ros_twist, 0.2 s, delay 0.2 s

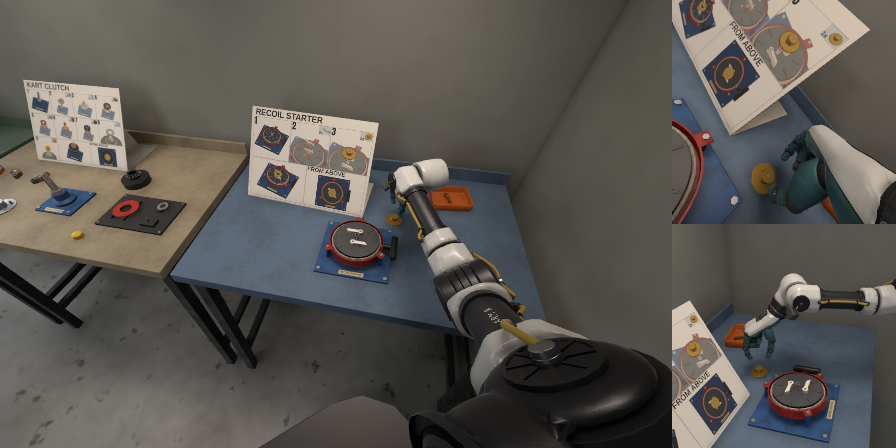R 565 -527 71, 1 -1 -100, 96 -28 1, 23, tips 15 21 125, 15 73 125, 6 43 74, -10 40 66, -21 39 60. Base. Camera 64 -44 690, 61 -33 -72, -47 -88 0

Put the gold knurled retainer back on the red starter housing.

twist: {linear: {x: -0.003, y: 0.000, z: -0.007}, angular: {x: 0.00, y: 0.00, z: 0.00}}
gripper: {position: 0.023}
thumb: {thumb_x: 0.000, thumb_y: 0.000, thumb_z: 0.000}
index: {index_x: 0.000, index_y: 0.000, index_z: 0.000}
middle: {middle_x: 0.000, middle_y: 0.000, middle_z: 0.000}
ring: {ring_x: 0.000, ring_y: 0.000, ring_z: 0.000}
little: {little_x: 0.000, little_y: 0.000, little_z: 0.000}
cmd_vel: {linear: {x: 0.000, y: 0.000}, angular: {z: 0.00}}
